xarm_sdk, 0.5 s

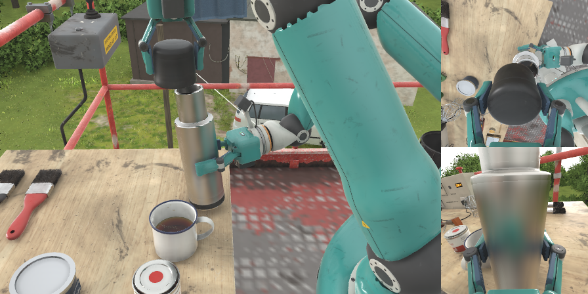R 486 181 124, 40 91 -7, 91 -40 -12, 72. L 504 198 322, 0 0 -100, -54 -84 0, 72. Camera 1 594 562, 59 -60 -54, -71 -70 -1
right.set_servo_cartesian([486.1, 181.0, 123.6, -121.6, -82.0, 7.9])
right.set_gripper_position(633)
left.set_servo_cartesian([504.3, 198.2, 322.0, -179.8, -0.1, -32.6])
left.set_gripper_position(636)

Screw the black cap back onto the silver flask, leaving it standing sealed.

right.set_servo_cartesian([535.9, 190.0, 111.1, -25.8, -89.9, -94.1])
right.set_gripper_position(558)
left.set_servo_cartesian([503.8, 197.9, 322.3, -179.8, -0.1, -32.6])
left.set_gripper_position(554)
